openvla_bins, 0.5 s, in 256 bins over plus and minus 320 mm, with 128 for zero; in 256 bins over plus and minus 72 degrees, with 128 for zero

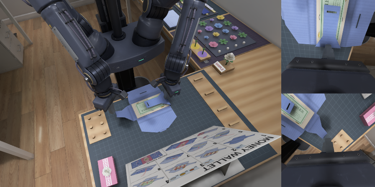R -124 74 689, 8 65 75, -38 72 -58, 0. L 128 14 790, -2 59 81, -38 -75 54, 0. Base. Camera 694, -7 -56 -82

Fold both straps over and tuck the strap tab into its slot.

120 133 131 132 103 57 0 128 128 128 128 128 128 0 128 128 128
